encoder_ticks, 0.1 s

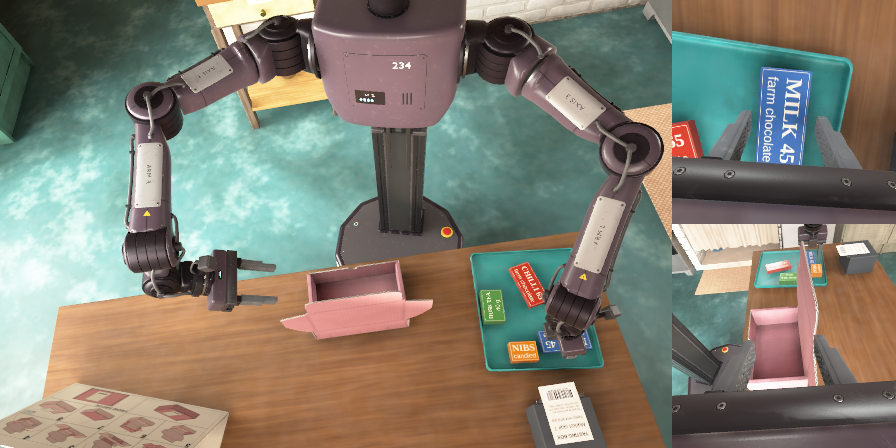R joints 100 46 -108 67 -70 68 13, 540 -192 301, -23 82 -53, 96 27 0, 59. L joints 84 50 -119 71 -66 -5 37, 496 445 32, -6 25 -97, 97 22 0, 65. Torso joints 849. Base. Camera 854 113 1207, -45 -19 -88, -16 98 -12
3183,2576,816,2814,1247,2820,2201,59,3007,2615,698,2853,1296,1989,2467,65,849,0,0,2048

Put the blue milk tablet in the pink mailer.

3183,2576,816,2814,1247,2820,2201,59,2993,2606,696,2838,1310,1990,2459,62,849,0,0,2048
